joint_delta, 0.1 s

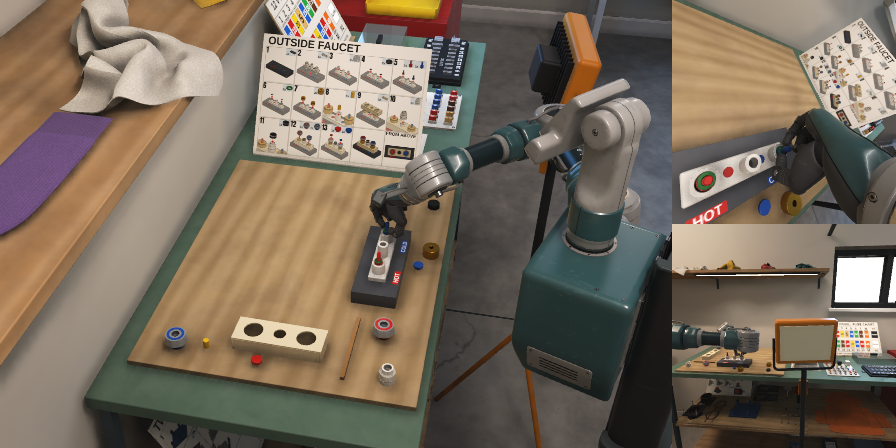R joints 80 59 -83 126 -132 93 -90, 498 -196 79, 0 -1 -100, 90 -43 0, 6, tips 18 31 107, 18 60 108, 7 43 72, -10 41 64, -22 39 58. Torso joints 680. Base. Camera -155 1036 1152, 43 -67 -60, -85 -53 0

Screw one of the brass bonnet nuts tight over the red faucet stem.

R500500500500500500500503t500499500i499504500m500500501r500500501l500500501 B500500500
